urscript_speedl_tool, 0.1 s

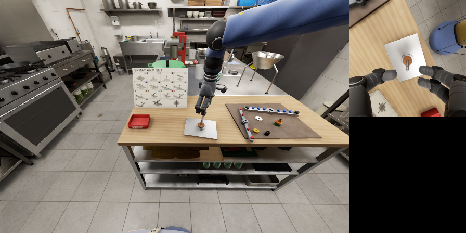R 166 402 527, 0 100 -1, -55 -1 -84, 46, tips 0 -35 159, 15 33 160, -15 33 160. Base. Camera 1410, 0 65 76, 100 0 0

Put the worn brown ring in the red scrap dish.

speedl(in_tool([0.002, 0.000, 0.071, 0.00, 0.00, 0.00]), a=5)
rq_move(176)
set_thumb([0.000, 0.000, 0.000])
set_index([0.000, 0.000, 0.000])
set_middle([0.000, 0.000, 0.000])
set_base([0.000, 0.000, 0.00])
